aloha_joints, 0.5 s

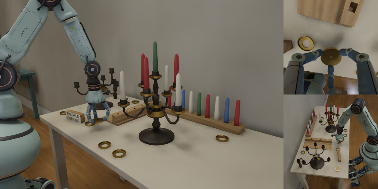R joints 34 20 132 16 20 73, 265 -206 777, 0 -1 -100, -52 -85 1, 52, tips 0 -32 146, 30 17 146, -30 17 146. Torso joints 189. Base. Camera -479 -931 1172, 82 51 -26, 52 -85 -3
[0.597, 0.354, 2.296, 0.281, 0.349, 1.266, 0.36, 0.000, -0.032, 0.146, 0.030, 0.017, 0.146, -0.030, 0.017, 0.146, 0.189, 0.000, 0.000, 0.000]

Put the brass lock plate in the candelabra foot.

[0.452, 0.188, 2.103, 0.114, 0.688, 1.586, 0.26, 0.000, -0.020, 0.143, 0.012, 0.009, 0.140, -0.013, 0.008, 0.141, 0.189, 0.000, 0.000, 0.000]
